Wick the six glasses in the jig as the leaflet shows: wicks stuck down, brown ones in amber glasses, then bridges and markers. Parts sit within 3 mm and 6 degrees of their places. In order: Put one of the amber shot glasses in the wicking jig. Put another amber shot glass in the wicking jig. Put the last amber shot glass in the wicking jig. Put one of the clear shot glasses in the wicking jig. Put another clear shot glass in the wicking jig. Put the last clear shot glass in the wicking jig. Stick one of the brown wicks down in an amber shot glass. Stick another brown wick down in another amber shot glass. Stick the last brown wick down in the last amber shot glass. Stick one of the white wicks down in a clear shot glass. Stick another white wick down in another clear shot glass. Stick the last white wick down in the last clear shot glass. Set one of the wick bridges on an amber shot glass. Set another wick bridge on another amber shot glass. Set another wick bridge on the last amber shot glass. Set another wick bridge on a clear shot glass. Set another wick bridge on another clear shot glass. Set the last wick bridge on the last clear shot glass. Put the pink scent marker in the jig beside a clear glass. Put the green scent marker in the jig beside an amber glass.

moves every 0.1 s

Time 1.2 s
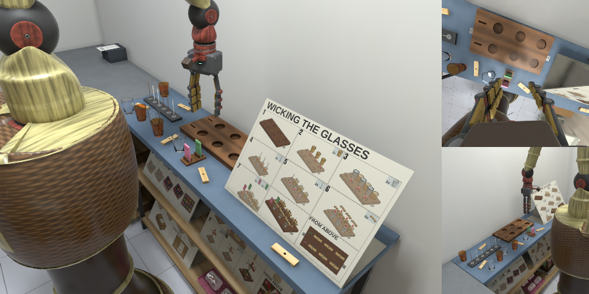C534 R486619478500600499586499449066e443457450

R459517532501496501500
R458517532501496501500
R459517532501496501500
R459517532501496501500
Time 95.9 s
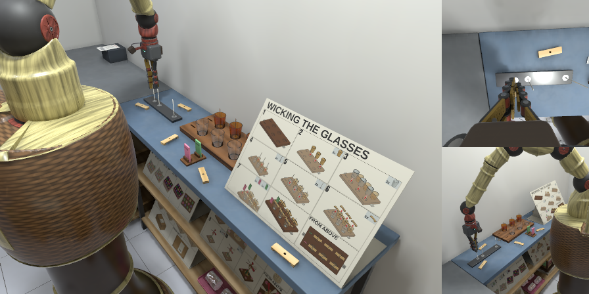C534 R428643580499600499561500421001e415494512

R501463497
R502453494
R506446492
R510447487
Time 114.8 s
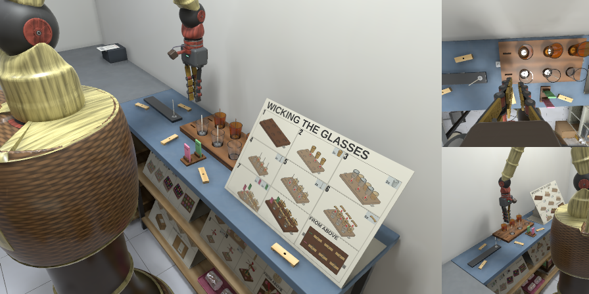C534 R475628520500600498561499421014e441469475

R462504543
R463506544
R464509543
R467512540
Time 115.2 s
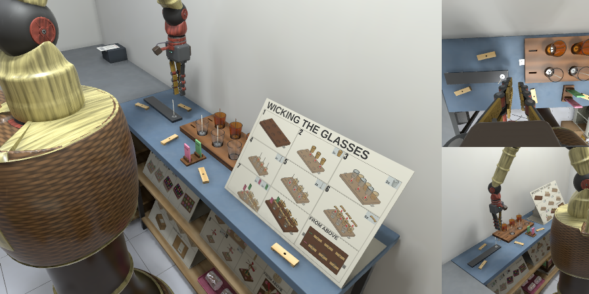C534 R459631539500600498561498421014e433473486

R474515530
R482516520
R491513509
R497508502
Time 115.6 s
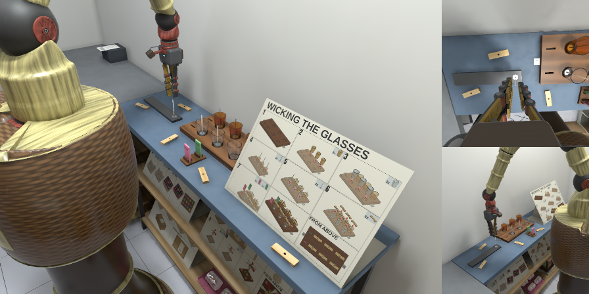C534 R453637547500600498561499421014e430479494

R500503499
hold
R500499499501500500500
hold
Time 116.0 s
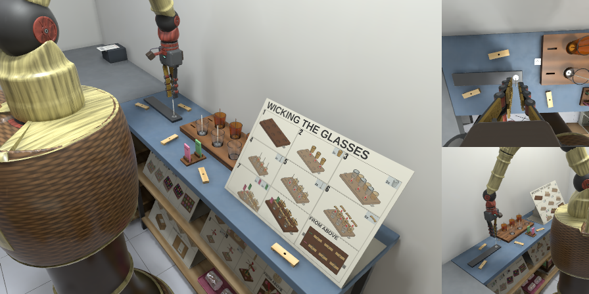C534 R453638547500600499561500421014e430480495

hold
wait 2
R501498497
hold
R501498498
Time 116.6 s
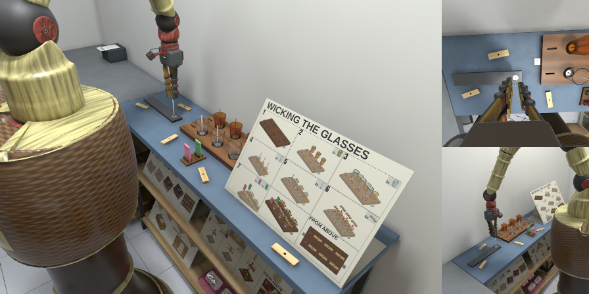C534 R453638546500600499561500421014e430480494

hold
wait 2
R500504498
R500510498
R500513498
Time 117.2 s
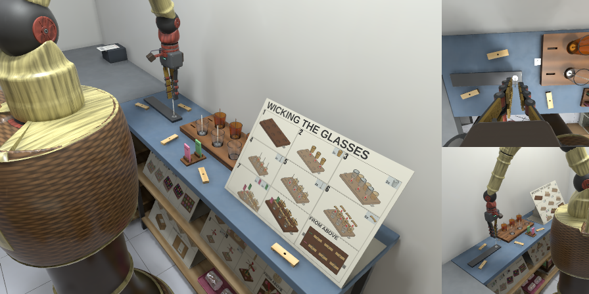C534 R453640546500600499561500421014e431482495

R501512499
R501508499
R500504499
hold
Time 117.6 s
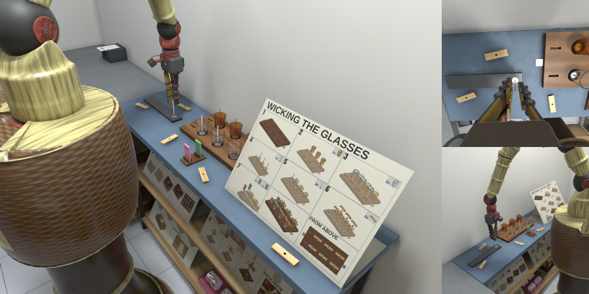C534 R453645546500600499561500421014e431485497

hold
R500498498500500500486
hold
hold
hold
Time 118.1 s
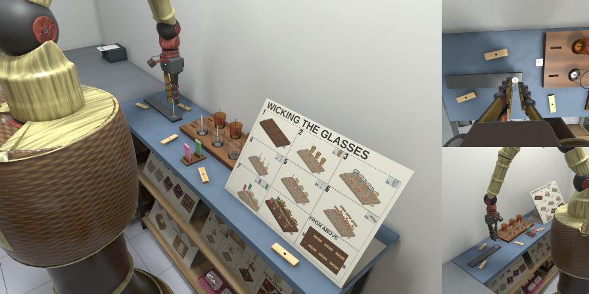C534 R453645546500600499561500421013e431485497

hold
hold
R500497499
R501489498
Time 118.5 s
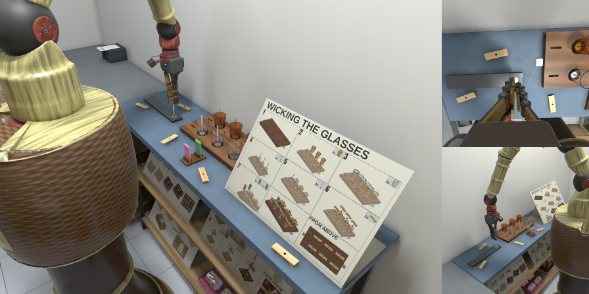C534 R453645546500600499561500421001e431485497

R502479496
R508467489
R515461480
R524462470
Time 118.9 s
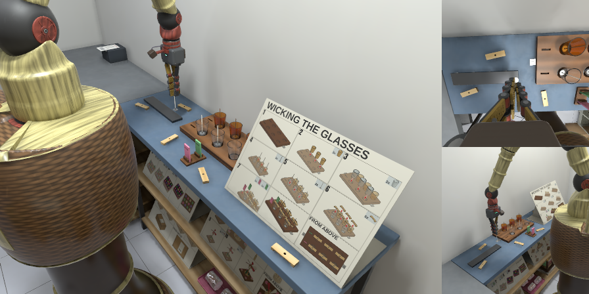C534 R455635544500600500561500421001e431476490

R530469463
R533477459
R534483457
R535487456
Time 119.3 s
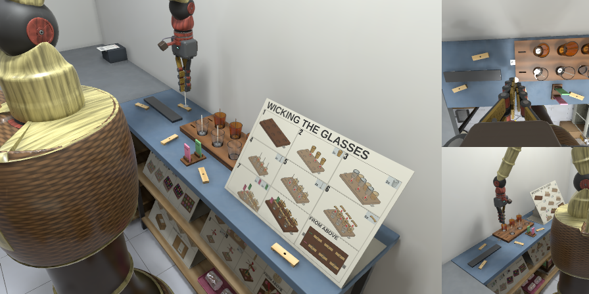C534 R468624529499600500561501421001e436467477

R535490455
R535491454
R536491454
R536491454
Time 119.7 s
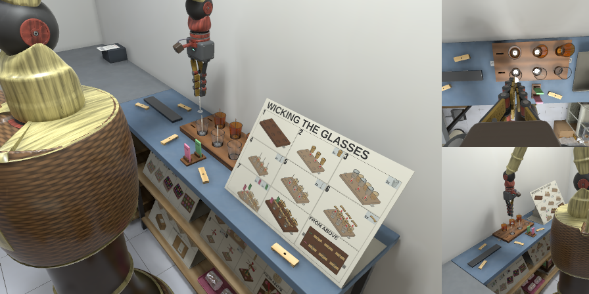C534 R484619508499600500561501421001e442463465

R536492455
R536495455
R536497455
R535502455
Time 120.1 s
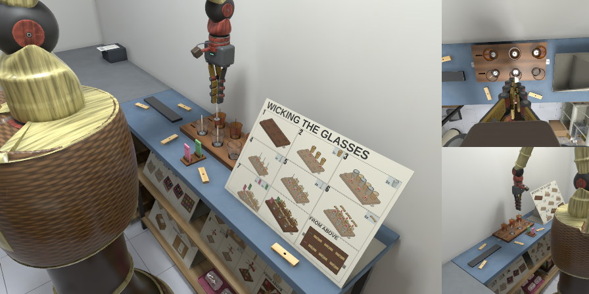C534 R499617490499600500561501421001e449462455

R534508457
R527521464
R519531474
R510537486
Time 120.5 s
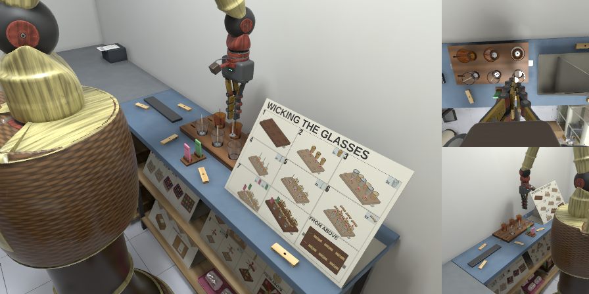C534 R511623476498600500561501421001e459468450

R503536495
R499533500
R497528500
R498518500
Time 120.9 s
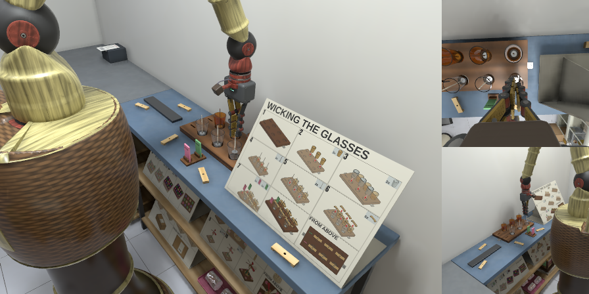C534 R512639474499600499561500421001e467478453

R499510500
hold
hold
R499498500
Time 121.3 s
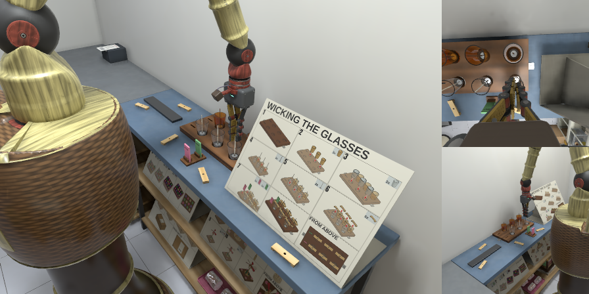C534 R512642474499600500561500421001e468480453

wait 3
R498498500
R497498501
hold
hold
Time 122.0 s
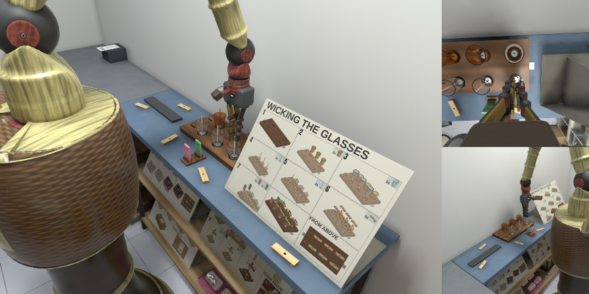C534 R512642474499600500561500421001e468480454

hold
R499501499
R499502499
R498502499
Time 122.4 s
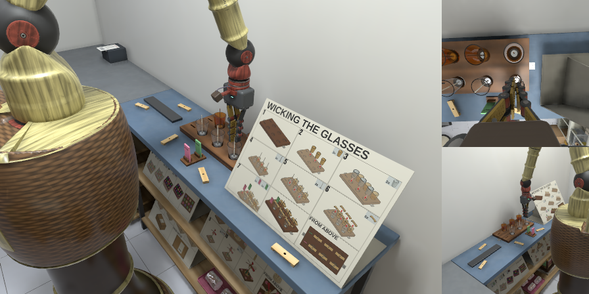C534 R512643474499600500561500421001e468480454

hold
R498500500
R499500500
hold
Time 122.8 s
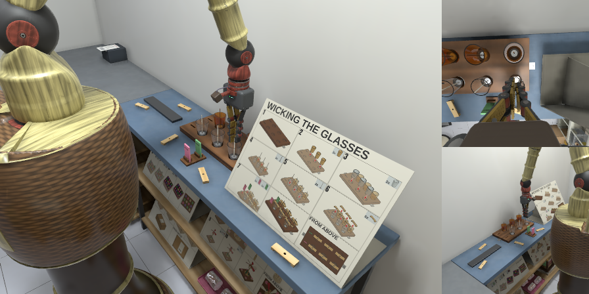C534 R512643474499600500561500421001e469481454

hold
R499499500
R499497499
R499495499
R499494499
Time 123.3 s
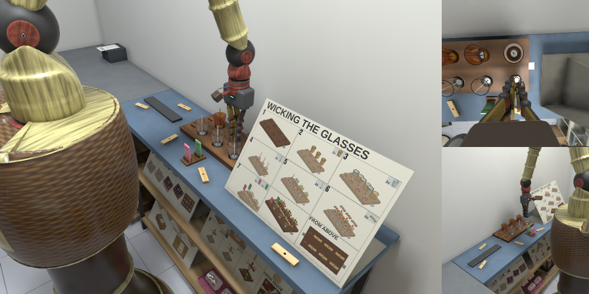C534 R512643474499600500561500421001e468480454

hold
hold
hold
hold
R499500500
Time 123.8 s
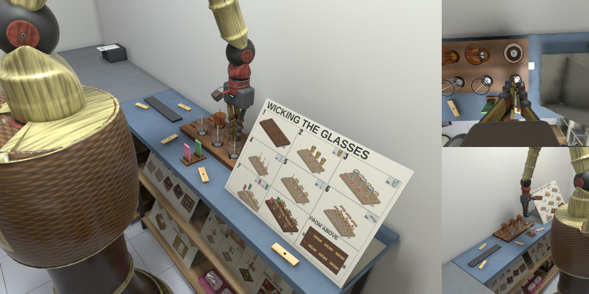C534 R512642474499600500561500421001e468480453

R499501500
R498501500
R498499500500500499510
R498498499500500500508
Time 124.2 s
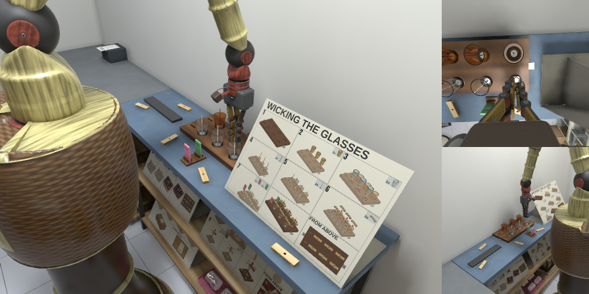C534 R512643474499600500561500421001e468480454

hold
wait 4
R499498500
hold
hold
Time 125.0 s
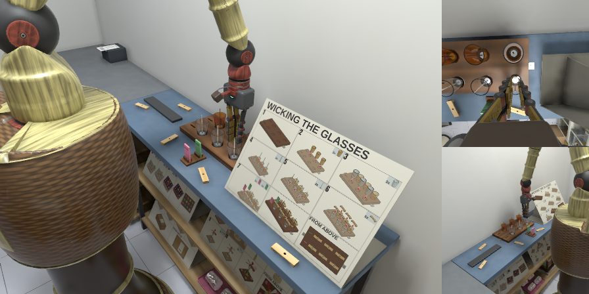C534 R512643474499600500561500421014e469480454

R498490500
R499481500500501499500
R502479501500502499500
R503484501500504500500
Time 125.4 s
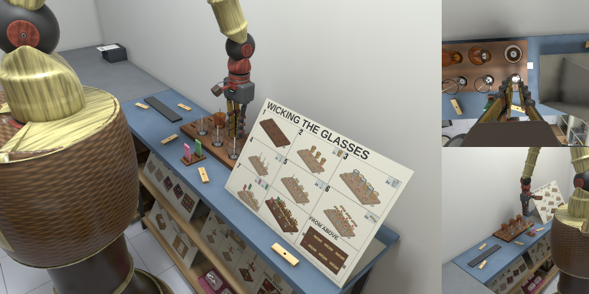C534 R513638474500600500560500420014e466476453

R504491502500509500500
R505495502500514500500
R505498501500518500500
R505497501500519500500
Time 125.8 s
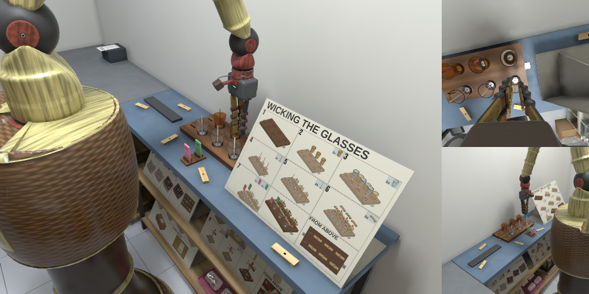C534 R515636475500600500544500410014e466476452

R505497502500520500500
R507497502500520500500
R507498502500519500500
R507499502500519500500
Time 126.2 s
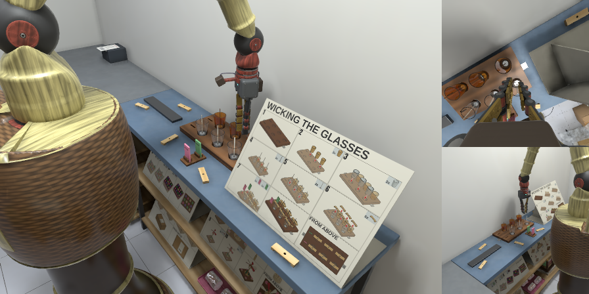C534 R518635475499600499520500402014e467477453

R508498502500519499500
R508498502500519499500
R507497502500520500500
R507498502500520500500
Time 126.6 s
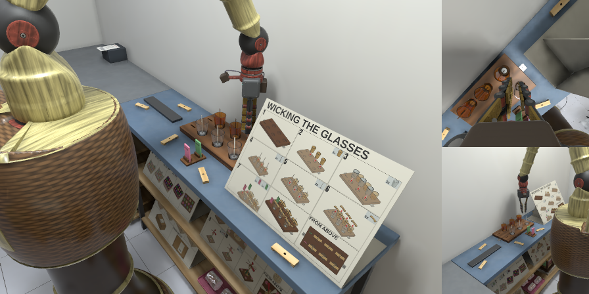C534 R522635476499600499492499400014e469478453

R508498502500519499500
R506499502500519499500
R507498502501519500500
R507497502501519500500
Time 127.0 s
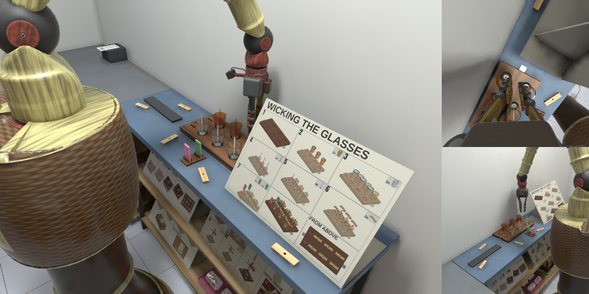C534 R526635478499600500461499408014e470479453

R507498502500520500500
R506499502500520500500
R506499502500519499500
R506498501500519499500
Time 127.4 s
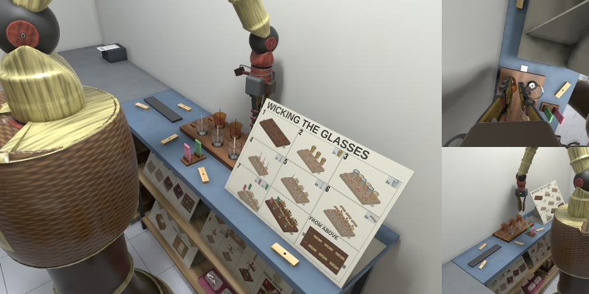C534 R529635478500600500436499423014e472481454

R505499500500518500500
R506501500499516500500
R511509497498510498500
R515518493497503496500
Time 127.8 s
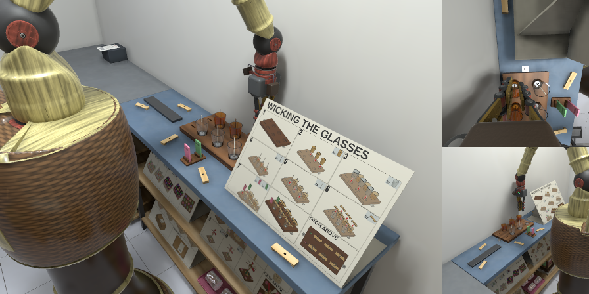C534 R533637478500600498421499439014e474483454

R514529489497500497500
R511536488499500498500
R509536484502499499500
R510529480504499499500
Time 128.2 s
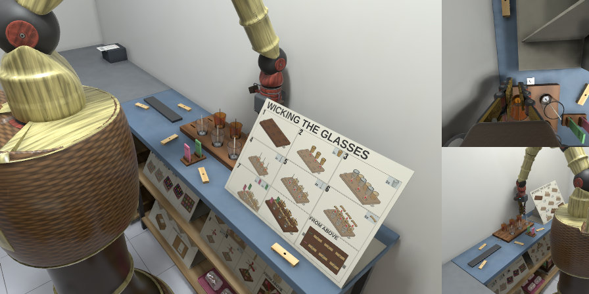C534 R538650474502600496420499440014e482495454

R519515472504500499500
R526503466503500499500
R532495463
R531495463502500499500
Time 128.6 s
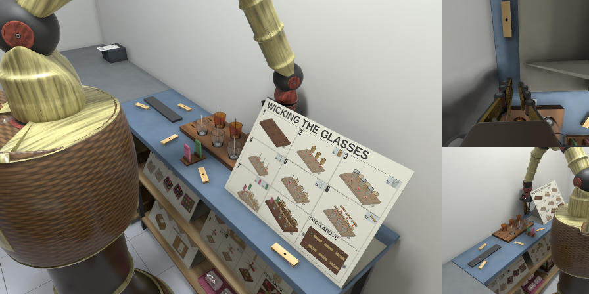C534 R549656460503600501421503439014e488500444

R532497463502500498500
R531499463501500498514
R530501463501500498500
R530502465
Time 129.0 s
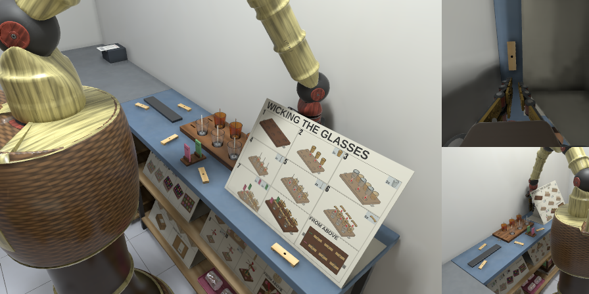C534 R563656445505600504421506440014e493505433

R525503469501500498500
R520503476
R512501485500500498500
R506499492
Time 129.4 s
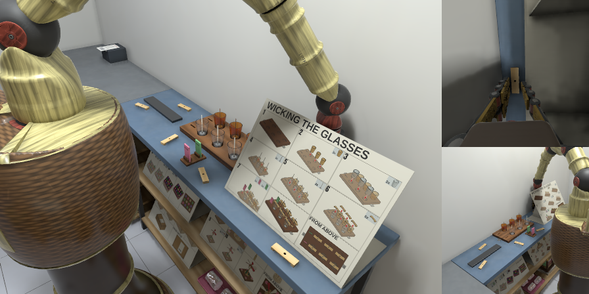C534 R572658434506600506421508440028e497510427

R502498497
hold
hold
hold
R499503500
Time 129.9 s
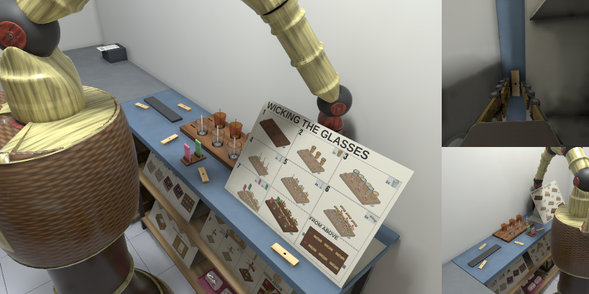C534 R573658433507600505421509440028e497511426

R499507500
R498508500501500500500
R499505500
hold
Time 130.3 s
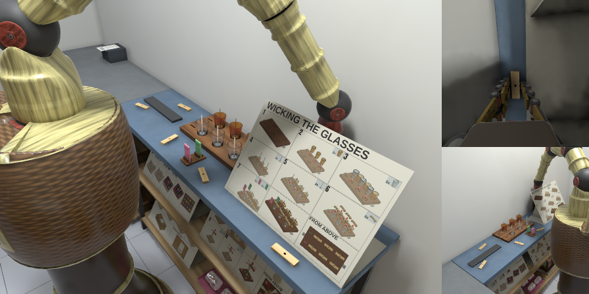C534 R573661433507600506421509440028e498514426

R498498499500500499500
R498497499500500499486
hold
hold
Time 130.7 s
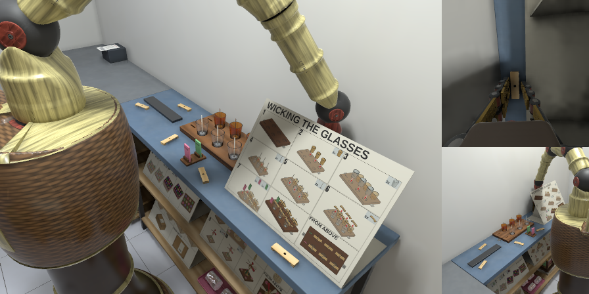C534 R573662433507600506421510440028e498513426

hold
hold
hold
R498497500
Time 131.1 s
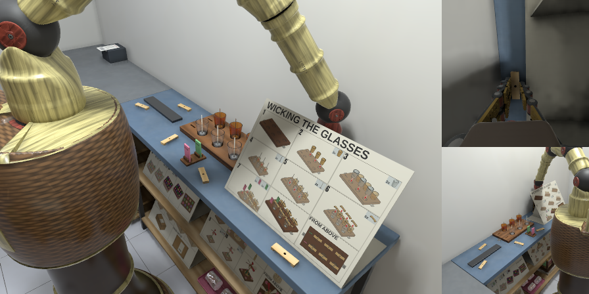C534 R573662433507600506421509440020e498513426

R496490501500500500493
R493482504499500501500
R486479513
R477481522498500502500
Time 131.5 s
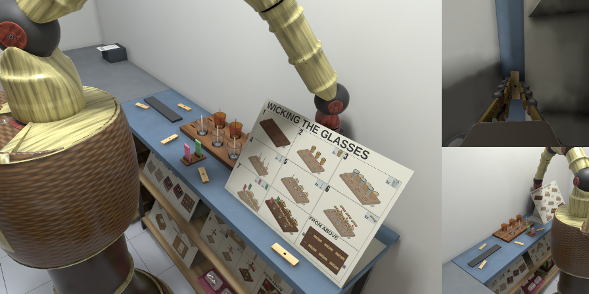C534 R571656436507600505421509440020e496508428

R471485529498500502500
R470488533498500502500
R470493534497500501500
R470497534496500500500
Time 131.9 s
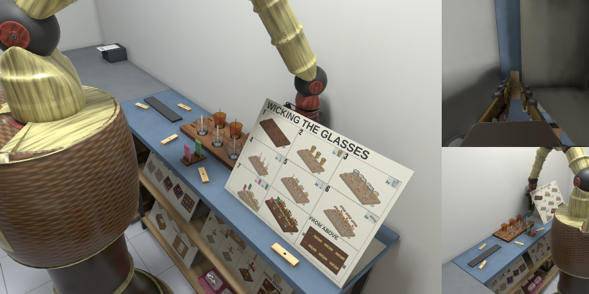C534 R559652449505600501421505439020e490500437

R470500534494500498500
R470501534494500497500
R471502533494500497500
R474500532495500498500
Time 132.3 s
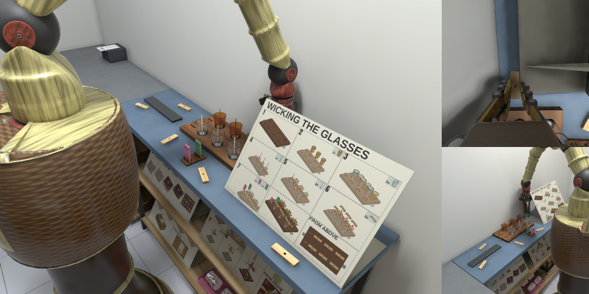C534 R547653463509599492421502439020e484497450

R478491526
R482480520500500501500
R487467514503500503500
R490459510506500505500
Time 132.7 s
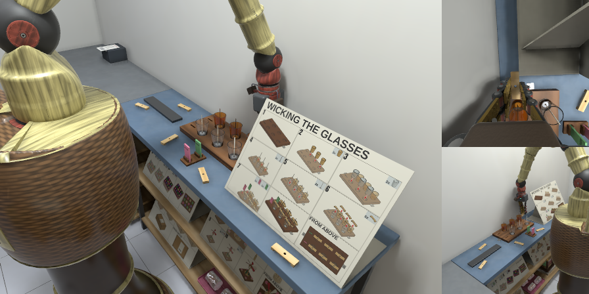C534 R539646472509599491421501439020e478490455

R492458509507500506500
R491465510507500506500
R485481517
R478495524502500503500
